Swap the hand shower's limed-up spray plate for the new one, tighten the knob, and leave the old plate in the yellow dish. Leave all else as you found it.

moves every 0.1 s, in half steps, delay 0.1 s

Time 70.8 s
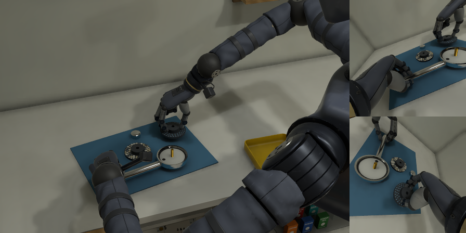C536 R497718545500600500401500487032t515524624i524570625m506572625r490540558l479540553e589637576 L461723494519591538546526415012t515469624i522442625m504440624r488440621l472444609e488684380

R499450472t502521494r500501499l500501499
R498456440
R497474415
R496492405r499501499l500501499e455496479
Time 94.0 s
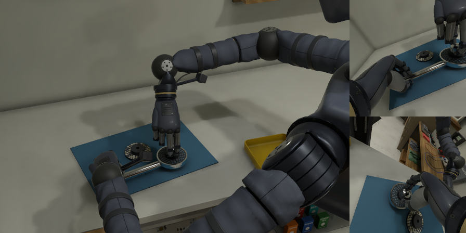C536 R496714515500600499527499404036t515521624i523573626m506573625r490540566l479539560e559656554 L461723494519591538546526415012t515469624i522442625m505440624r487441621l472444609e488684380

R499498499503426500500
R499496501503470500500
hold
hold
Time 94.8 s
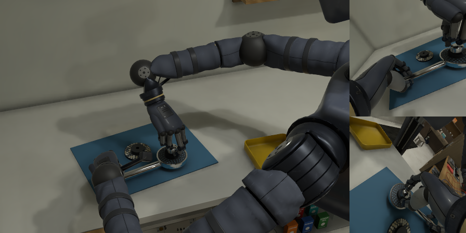C536 R496714515500600500565500424036t515521624i523573626m506573625r490540566l479539560e552654546 L461723494519591538546526415012t515469624i522442625m505440624r487441621l472444609e488684380

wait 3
Rt500506500i500494500m501493500
Rt500510500m501489500
R499500501500502500500t500504500i500494500m500495500
Rt500498500i500494500
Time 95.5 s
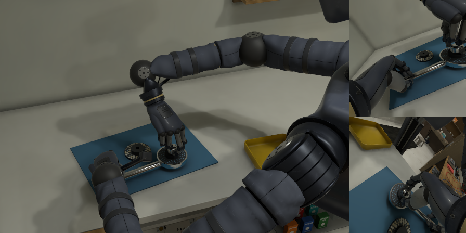C536 R496714515500600500564500424025t515527625i523568626m507566626r490540566l479539560e552654546 L461723494519591538546526415012t515469624i522442625m505440624r487441621l472444609e488684380

R500500500500504500500t501507498i500496499m499496498r500500499l500500499
Rt501515496i499493498m500492497r500500497l501500497
R499500501500506500500
R499500501500516500500t502515497i499493498m500493498r500500497l501501497
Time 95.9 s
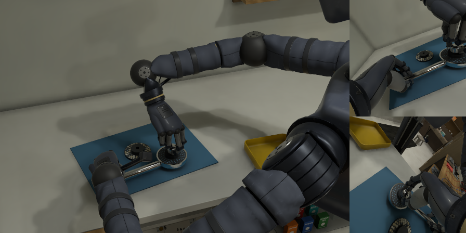C536 R496714515500600500563500422023t515527624i524565626m506565625r490540564l479539558e552654546 L461723494519591538546526415012t515469624i522442625m505440624r487441621l472444609e488684380

R500500500500552500500r500500497l501500497
R501500501500588500500r500500497l500500498e562504573
R501500501500606500500t501514496m500493497r500500497l500500498
R503500500500610500500t502516495i499492497m500492496r500500497l500500498e585494577
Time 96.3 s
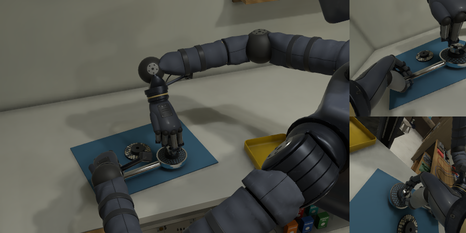C536 R496714515500600501522501402022t515528624i524565625m506565625r490540560l479539555e563655559 L461723494519591538546526415012t515469624i522442625m505440624r487441621l472444609e488683380

R501500499499610501500t502518494i499491497m499490496r500501497l500501498
R500500500499606501500t503520494i499490497l500501498e565462552
R500500500499588501500e540446534
R499500499499570501500i498490497r499501499l500501499
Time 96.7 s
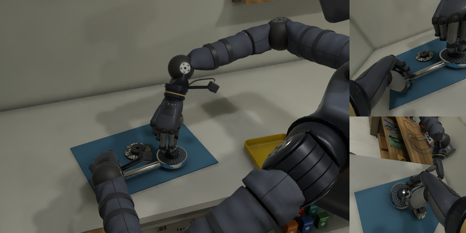C536 R496714515501600501446501416021t514528624i524565625m506565625r491541557l479540552e576648570 L461723494519591538546526415012t515469624i522442625m505440624r487441621l472444609e488683380

R500500497499562501500t504520494
R501500499499560501500
R500500497500560500500r500502499l500501499e504488504 Lt502471488r501505498
R500500497500560500500e505530503 Le501504501
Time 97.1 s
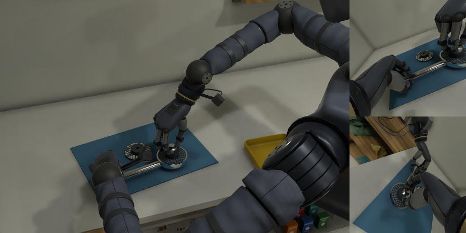C536 R496714514500600500415500448021t514528624i524565625m505564625r490541557l478541551e578641571 L461723494519591538546526415012t515469624i522442625m505440624r487441621l472444609e488684380

R499500499500562500500
R497500500501572501500
R497500500503586500500
R496500498503600500500
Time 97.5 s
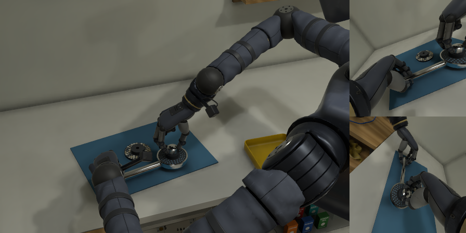C536 R496714514501600499401500487021t514528624i524565625m505564625r490543556l478542551e578646571 L461723494519591538545526415012t515469624i522442625m505440624r488440621l472444609e488684380

R494500500501608501500
R494500500501610501500e430528442
R494500500501610499500
R496500498501612499500
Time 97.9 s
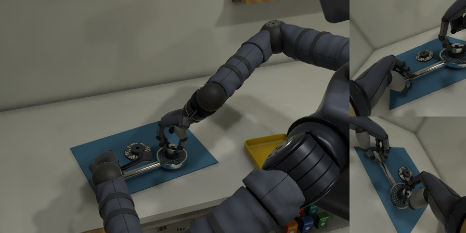C536 R496714514500600499419500559021t514528624i524564625m505564625r490543556l478542551e567654562 L460723494519591538546526415012t515469624i522442625m505440624r488440621l472444609e488684380

R499500499501612499500e431508422
R499500499503610497500e430462423
R497500500503610497500e439470425
R497498500501592499500
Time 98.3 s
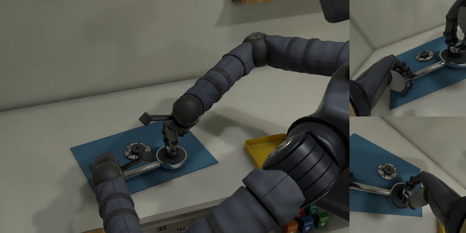C536 R496714514499600499487501599021t514528624i524565625m505564625r490543556l478542551e553654547 L460723494518591538546526415012t515469624i522442625m505440624r488440621l472444609e488684380

R499498499500548497500
R500500500500514497500
hold
hold
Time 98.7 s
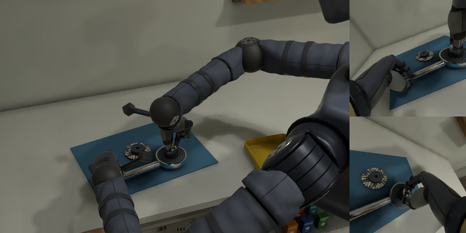C536 R495714514500600500529500596021t514529624i524565625m505565625r490543556l478542551e549655540 L460723494519591538546526415012t515469624i522442625m505440624r488440621l472444609e488684380

Rt502511497i499494499m500494498
R499500501500496500500t500501500i500499500m500499500
R499500501500488500500t500499500i500501500m500501500
R499500501500476500500t500497500i500502500m500502500e503480513
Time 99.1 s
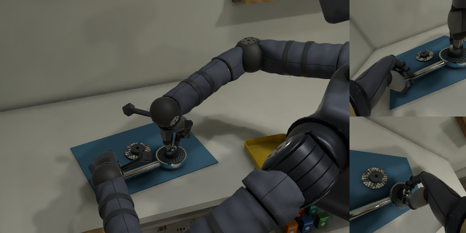C536 R495714514500600500525500597024t514527624i524567626m505566626r490543556l478542551e549655541 L460723494519591538546526415012t515469624i522442625m505440624r488440621l472444609e488684380

R499500501500442500500t500497500i500503500m500503500e511450530
R499500501500410500500t500495500i500505500m500506500r500499502l500499501
R501498501499394499500t501496500m501506499r500498504l500498504
R503500500499392499500m501503499r500499503l501497504
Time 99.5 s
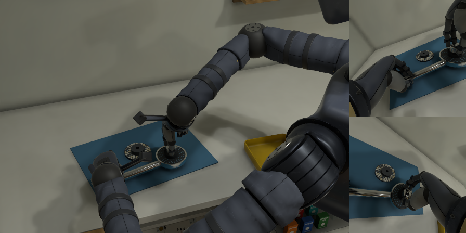C536 R495714514500600500478500597032t514523624i524571626m505571626r490542557l478541551e551647546 L460723494519591538546526415012t515469624i522442625m505440624r488440621l472444609e488684380

R503500500500392500500r500499506l501499505
R503500500500392500500e565472568
R501500501500392500500r500500504l500500502
R501500501499392501500r500500502l500500502e565474552
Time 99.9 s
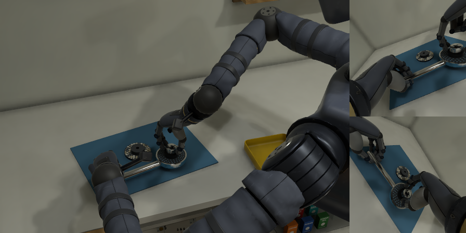C536 R496714514501600501409500542036t515522624i524572626m506573625r490541564l478539557e567640563 L460723494519591538546526415012t515469624i522442625m505440624r488440621l472444609e488684380

R500500503497400500500r500500502 Le500500500
R501500504497408500500l501500502 Lt503472488i499512495
R500502503497420500500e518466508
R496496504499436501500
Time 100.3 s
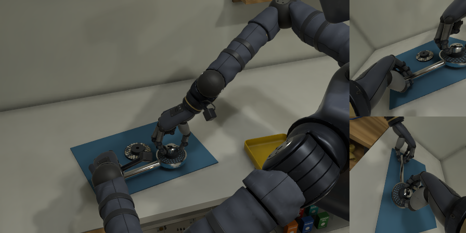C536 R496715514501600501403501475036t515522624i524572626m506573625r490541566l479539559e575634569 L460723494519591538546526415012t516469624i522442625m505440624r488441621l472444609e488684380

R497498503499448501500
R499498501499452501500
R497500503500452500500e508536509
R497500503500444500500e515586516
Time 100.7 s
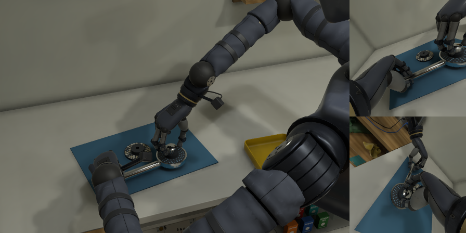C536 R496714515500600501419500441036t515522624i524572626m506573625r490541566l479539559e575633569 L460723494519591538546526415012t516468624i522442625m505440624r488441621l472444609e488684380

R500502503499438499500e511600509
R500500503500434500500e498588494
R500500500500422500500
R500502500500408500500
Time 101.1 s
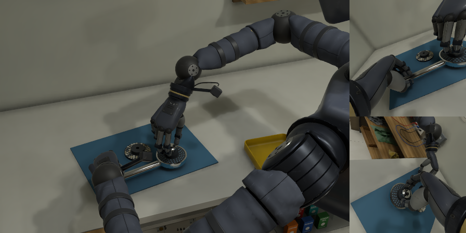C536 R496714515500600501457501410036t515522624i524572626m506573625r490541566l479539559e574651568 L460723494519591538546526415012t516468624i522442625m505440624r488441621l472444609e488684380

R499502501500398500500
R499500501500392500500e421506431
R499500501500390500500
R497500500503390500500
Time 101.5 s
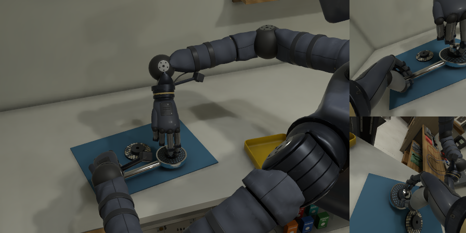C536 R496714515500600499533499406036t515522624i524572626m506573625r490541566l479539559e559655554 L460723494519591538546526415012t516468624i522442625m505440624r488441621l472444609e488684380

R497500500503418500500
R499498501501462499500
hold
R500500503503498500500
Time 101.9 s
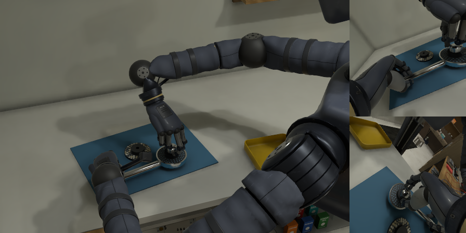C536 R496714515500600499565499424036t515522624i524572626m506573625r490541566l479539559e552654545 L460723494519591538546526415012t516468624i522442625m505440624r488441621l472444609e488684380

hold
R499502501i500498500
Rt500509500i500494500m500492500
R500502503500502500500m500490500
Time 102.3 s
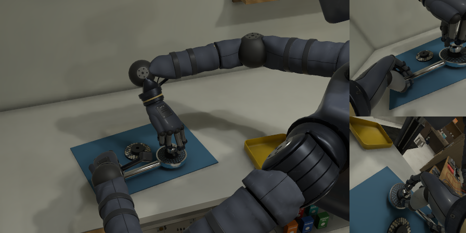C536 R496714515500600500565500424032t515524624i524570626m506571625r490541566l479539559e552654545 L461723494519591538546526415012t516468624i522442625m505440624r488441621l472444609e488684380

R500500500500504500500t500504500i500494500m500496500
Rt501500500i500499500
R500500500500502500500t501509498i499496499m500497499r500500499l500500499
R500500500500502500500t502517495i498493497m500493497r500500497l500500497e500490503
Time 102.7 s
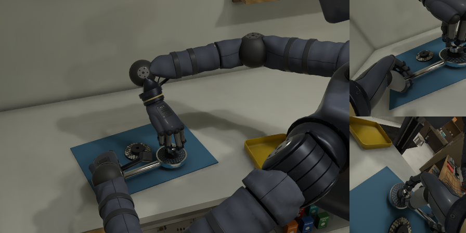C536 R496714515500600500564500423025t515526624i524566626m506566625r490541565l479539559e552654545 L461723494519591538546526415012t516468624i522442625m505440624r488441621l472444609e488684380

R500500500500506500500t501512497i499495498m500495498e502492506
R500498500500510500500t501513496i499494498m500495498r500500497l501500497
R500498500500536500500t501514496m500494498r500500497
R501500499500576500500l501501498
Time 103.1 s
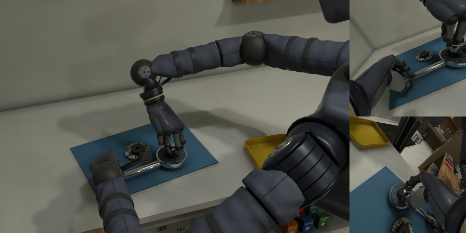C536 R496714515500600500553500415023t515528624i524566625m506566625r490541562l479539555e554654549 L460723494519591538546526415012t516468624i522442625m505440624r488441621l472444609e488684380

R501500501500602500500i499492498r500500497l500500498e576504583
R501498501499608501500t502514496l500500498
R500498500499608501500t503516495i499492498m499493497r500501497l500500498e582484572
R500500497499608501500t503519495i499491498m499491497l500501498
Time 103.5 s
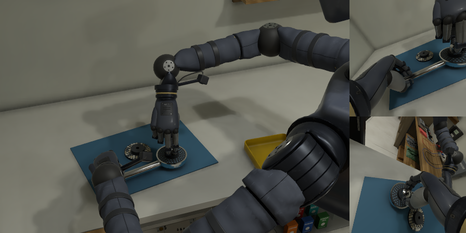C536 R496714515500600501479501402022t514528624i524565625m506566625r490541558l479540553e570653565 L461723494519591538545526415012t516468624i522442625m505440624r488441621l472444609e488684380

R500498497500596500500t503520494e549450540
R500498497499576501500t503518495i498492498m500493498r499501498l500501499
R499500499499564501500t504519494i498491498m500492497l500501499
R499500499500560500500r499501499e503446503
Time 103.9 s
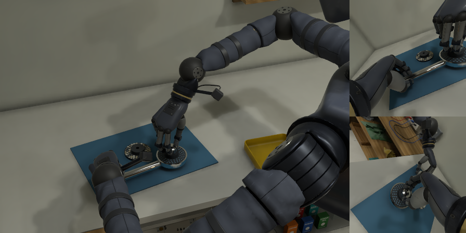C536 R496714515500600500431500427021t514529624i524565625m506565625r490542556l478541551e577646570 L460723494519591538545526415012t516468624i522442625m505440624r488441621l472444609e488684380

R499500499500560500500l500501500e496464498
R499500499500560500500i498491497e501498501
R499500499500560500500
R499500499500564500500
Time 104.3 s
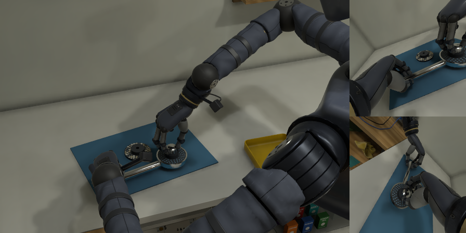C536 R496715515500600500407500463021t514529624i524565625m506565625r489542556l478542551e578640571 L460723494519591538545526415012t516468624i522442625m505440624r488441621l472444609e488683380

R497500500501580499500
R496500498501594499500e462530475
R494500500501604501500
R494498500503610500500e432528448
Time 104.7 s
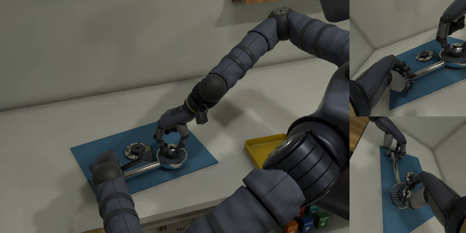C536 R496715514500600499405500532021t513529624i523565625m505565625r489543556l478542551e572647567 L460723494518591538545526415012t516468624i522442625m505440624r488441621l472444609e488684380

R496500498501612499500
R496500498501612499500e429532429
R497500500501612499500
R499500499500612497500e437512422
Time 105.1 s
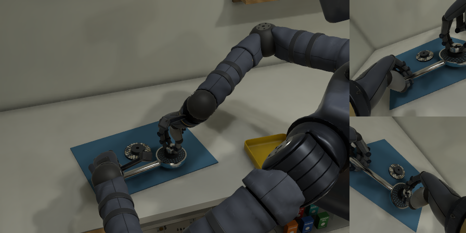C536 R495715515499600499458500591021t513529624i523565625m505565625r489543556l478542551e558654553 L460723494518591538546526415012t516468624i522442625m505440624r488441621l472444609e488683380

R499500499500612497500e439482425
R499500499502606496500
R499498499500570497500
R501500499500528497500 Lt501472489r501504498
